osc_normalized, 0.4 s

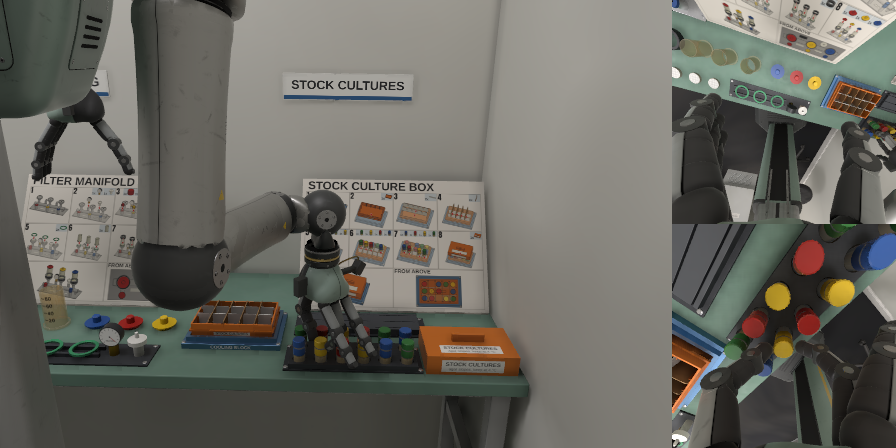R 274 -396 58, 1 1 -100, -84 -54 -1, 25, tips 0 -22 145, 23 100 131, 0 20 146, -23 101 131. L 485 14 334, 0 0 -100, 0 -100 0, 126, tips 0 76 145, 23 -74 147, 0 -74 147, -23 -74 147. Base. Camera -487 -269 529, 93 -18 -32, -19 -98 1

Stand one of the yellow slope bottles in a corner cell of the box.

[-0.002, 0.001, -0.001, 0.002, 0.002, -0.018, 0.74, 0.000, 0.034, -0.001, 0.000, -0.009, 0.008, 0.000, -0.025, -0.001, 0.000, 0.000, 0.000, -0.002, -0.001, 0.001, 0.000, 0.000, 0.000, -1.00, 0.000, 0.000, 0.000, 0.000, 0.000, 0.000, 0.000, 0.000, 0.000, 0.000, 0.000, 0.000, 0.000, 0.000, 0.000]
